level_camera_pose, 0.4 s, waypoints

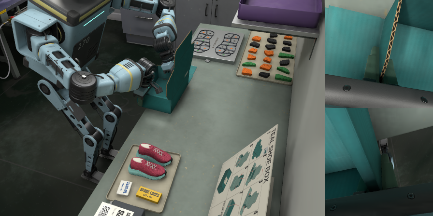R -129 926 1123, -18 98 8, -39 0 -92, 10. L 51 933 1314, 36 92 -15, -39 0 -92, 2. Base. Camera 1751, -2 65 76, 100 3 0
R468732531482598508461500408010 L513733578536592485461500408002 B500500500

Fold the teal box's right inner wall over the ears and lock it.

R467734531469594514460501409007 L513736579538591484460501408000
